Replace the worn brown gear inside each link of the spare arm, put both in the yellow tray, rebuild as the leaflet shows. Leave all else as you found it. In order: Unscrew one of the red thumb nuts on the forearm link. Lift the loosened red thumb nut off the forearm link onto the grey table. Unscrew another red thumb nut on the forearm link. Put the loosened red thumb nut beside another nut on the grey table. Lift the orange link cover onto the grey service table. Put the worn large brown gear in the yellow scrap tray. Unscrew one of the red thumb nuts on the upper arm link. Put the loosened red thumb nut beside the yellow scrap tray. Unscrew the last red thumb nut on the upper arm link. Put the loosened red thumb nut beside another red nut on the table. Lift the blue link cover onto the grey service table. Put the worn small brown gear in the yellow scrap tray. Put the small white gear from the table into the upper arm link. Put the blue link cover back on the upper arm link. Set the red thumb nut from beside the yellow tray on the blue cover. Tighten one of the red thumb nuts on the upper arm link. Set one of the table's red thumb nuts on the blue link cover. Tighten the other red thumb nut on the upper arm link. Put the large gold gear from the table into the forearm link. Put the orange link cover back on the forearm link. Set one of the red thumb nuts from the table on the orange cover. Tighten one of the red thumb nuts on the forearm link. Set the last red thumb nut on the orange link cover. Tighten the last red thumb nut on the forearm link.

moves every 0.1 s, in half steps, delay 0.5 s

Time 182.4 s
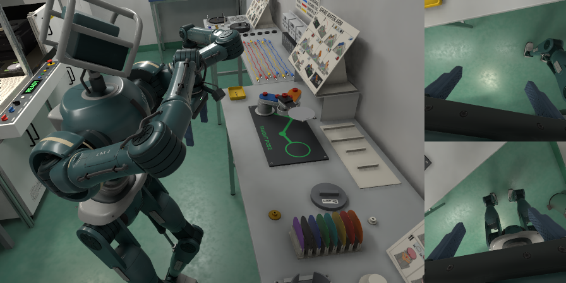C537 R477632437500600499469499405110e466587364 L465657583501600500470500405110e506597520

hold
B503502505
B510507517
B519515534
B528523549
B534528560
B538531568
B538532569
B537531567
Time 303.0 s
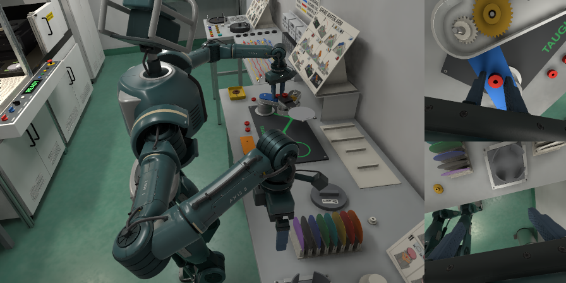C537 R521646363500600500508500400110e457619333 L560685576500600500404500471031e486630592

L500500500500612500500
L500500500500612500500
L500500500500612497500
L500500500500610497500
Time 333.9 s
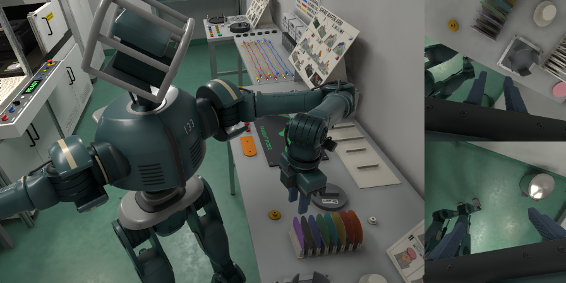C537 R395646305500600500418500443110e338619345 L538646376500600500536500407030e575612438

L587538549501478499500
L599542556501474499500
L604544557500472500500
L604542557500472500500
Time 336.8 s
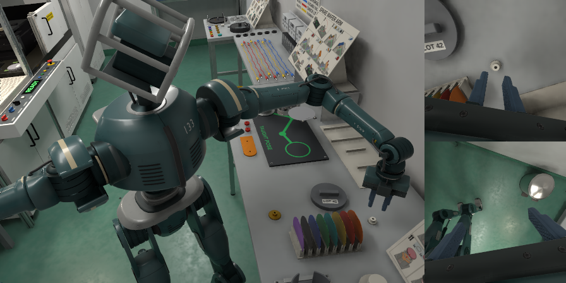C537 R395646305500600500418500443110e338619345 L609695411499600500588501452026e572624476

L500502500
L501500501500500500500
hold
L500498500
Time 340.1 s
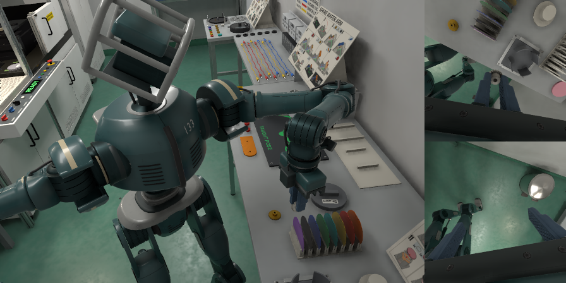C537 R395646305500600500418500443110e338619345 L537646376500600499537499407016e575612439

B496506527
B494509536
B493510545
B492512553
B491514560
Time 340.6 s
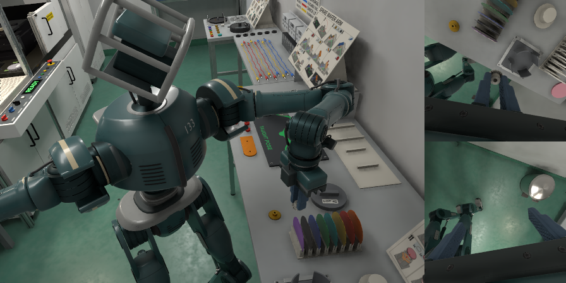C537 R397647305500600500419500442110e339619344 L538646378500600499538499408016e575612440

B489515566
L501500501 B488516571
B488517576
B488518579
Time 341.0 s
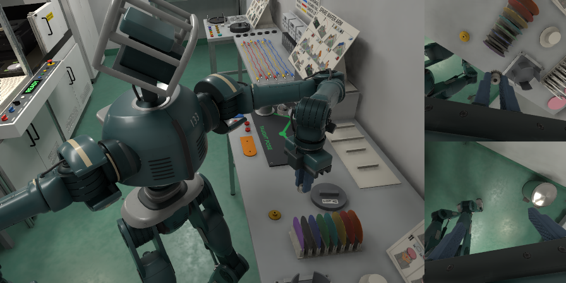C537 R413646304500600500426500433110e349619338 L545646394500600499548499413016e575612457

B487518581
B486518582
B486518582
B487518582
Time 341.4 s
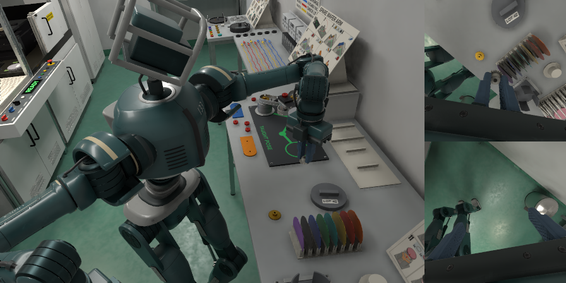C537 R441647308500600500441500419110e370619328 L552646422500600499565499424016e569612489

L500500500501500501500 B487518581
B488517577
B489516572
B489515568
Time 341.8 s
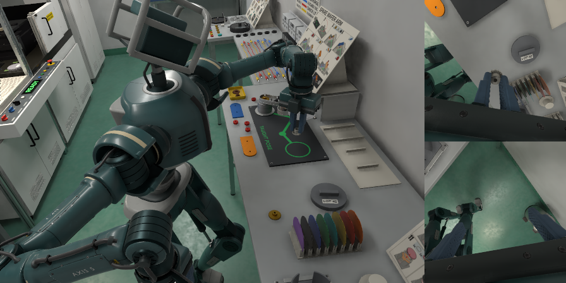C537 R469646318500600500459500409110e399619323 L553646453500600499580499440016e553612526

B490514561
B492513555
B493511547
B494509539
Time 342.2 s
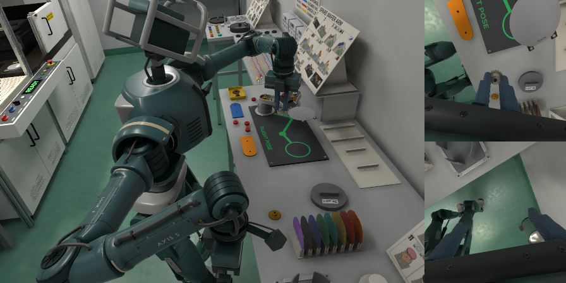C537 R499646338500600500485500401110e427619324 L545646491500600500593500463016e529612558

B495507529
B497505520
L501500499 B499502510
hold
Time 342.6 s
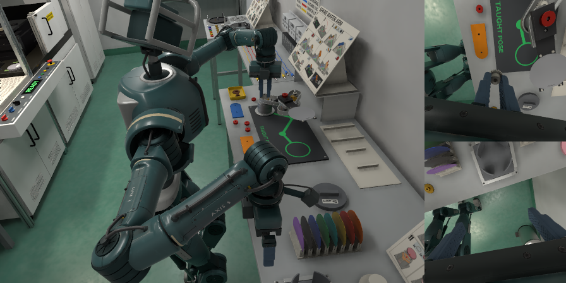C537 R516646356500600500503500400110e449619329 L535646514500600500598500480016e506612578

hold
hold
hold
hold
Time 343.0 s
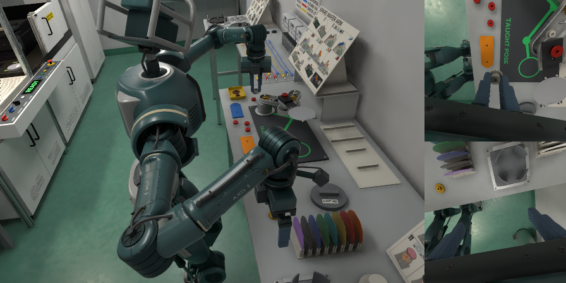C537 R522646365500600500510500401110e459619334 L528646524500600500599500487016e493612587

hold
L506508514500492500500
L513518532500482500500
L524532558500466500500
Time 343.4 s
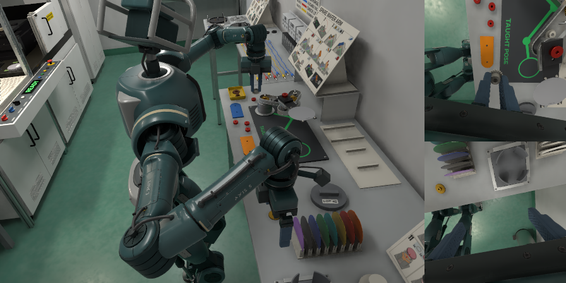C537 R523646365500600500511500401110e460619334 L529646524500600500599500487016e492612587

L532542579500452500500
L536548592500446500500
L537552596503444500500
L540552596503442500500
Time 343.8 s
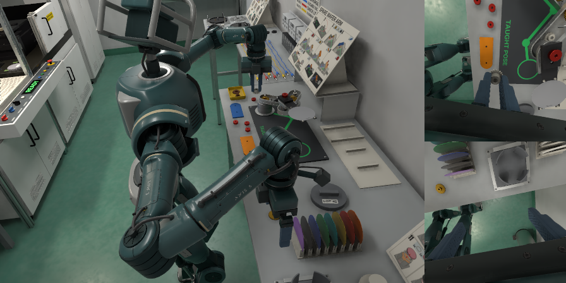C537 R523647365500600500511500401110e460619334 L530647526500600500600500491016e492612587

L539550594501442499500
L539550594501444499500
L539552597500444500500
L539550594500444500500
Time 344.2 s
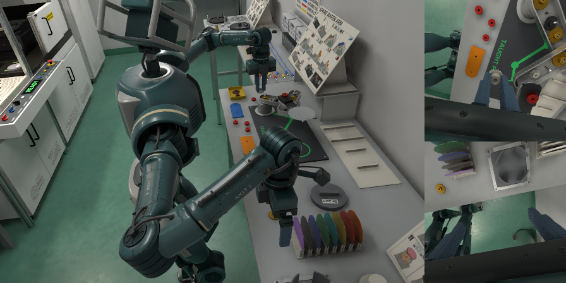C537 R523646365500600500511500401110e460619334 L536656543500600499597501526016e484616593

L537548587501448499500
L527536563501462499500e504500499
L519522541501474499500e501498499
L510508521
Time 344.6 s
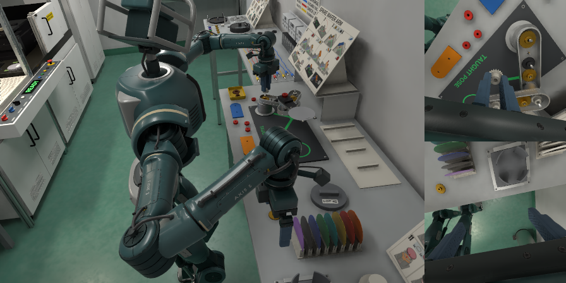C537 R523646365500600500511500401110e460619334 L544667563500600500578500563016e478620596

hold
hold
hold
hold
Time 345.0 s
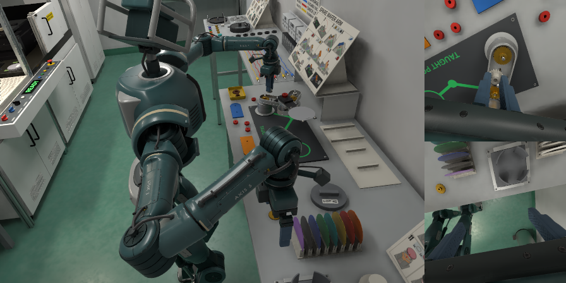C537 R523646365500600500511500401110e460619334 L551676580499600500552500585016e477623596

hold
L501498499
hold
L501500499
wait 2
L504514496500498500500
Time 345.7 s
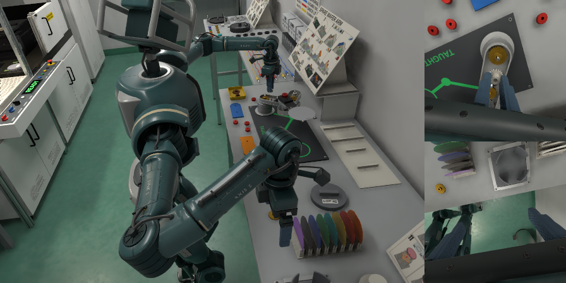C537 R523646365500600500511500401110e460619334 L552677581500600500550500587016e478623596

L508528494
L507534496
L504530499
L501524499
L499520499
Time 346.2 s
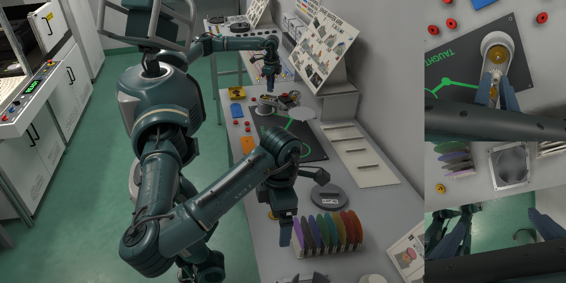C537 R523646365500600500511500401110e460619334 L552677581500600500550500587016e478623596

L500520500
L499520501
L500522500
L500520500
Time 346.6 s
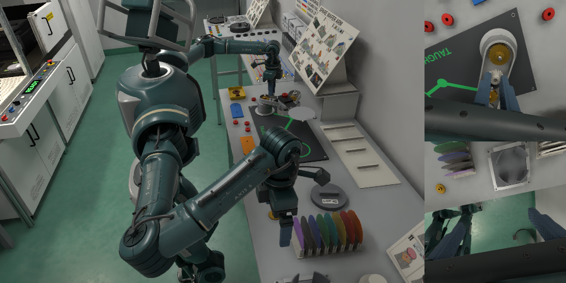C537 R523646365500600500511500401110e460619334 L553682580500600500549500587016e479625595

L500512500
hold
hold
L499504501499500501510
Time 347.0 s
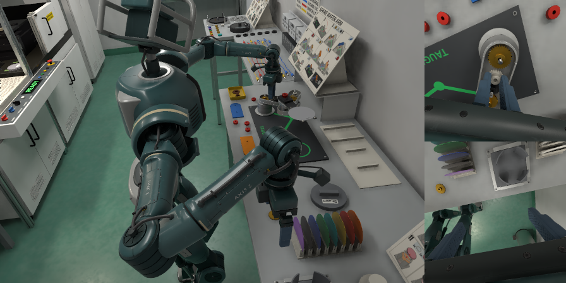C537 R523646365500600500511500401110e460619334 L553686580500600500549500587016e479626595

L499504501499500501507
L500504500
hold
L500496500
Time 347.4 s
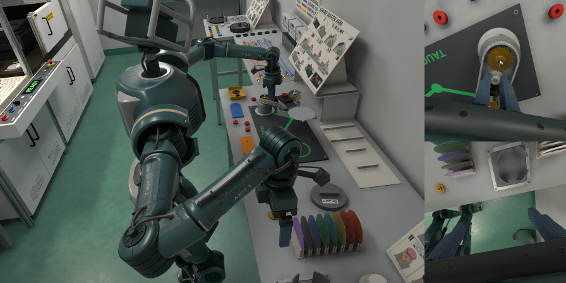C537 R523646365500600500511500401110e460619334 L553689580500600500549499587016e480627595

L500478500
L496458501500504500540
L475442509501520499540
L445440519501538499540
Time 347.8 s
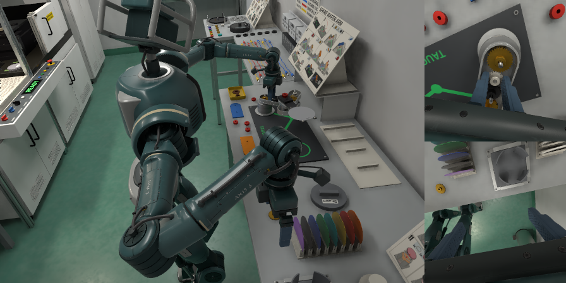C537 R523646365500600500511500401110e460619334 L553690580500600500549500587023e480627595

L415462529500550500540
L396496537499556501500
L391532539500564500500
L398558535500568500500
